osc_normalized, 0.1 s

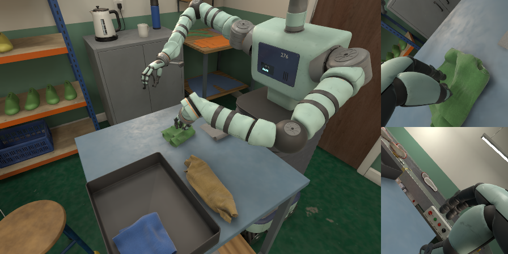R 516 -323 162, 49 21 -85, 77 34 53, 50, tips 13 8 105, 18 70 105, 4 71 105. L 491 -75 44, 0 0 -100, 2 100 0, 18, tips 17 -55 93, 18 -84 106, 4 -87 105. Base. Camera 818 510 576, -41 -68 -60, -85 53 -1

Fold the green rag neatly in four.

[0.000, 0.000, 0.000, 0.000, 0.000, 0.000, -0.23, 0.000, 0.000, 0.000, 0.000, 0.000, 0.000, 0.000, 0.000, 0.000, 0.001, -0.002, 0.014, 0.006, 0.000, 0.009, 0.54, 0.000, 0.000, 0.000, 0.000, 0.000, 0.000, 0.000, 0.000, 0.000, 0.000, 0.000, 0.000]
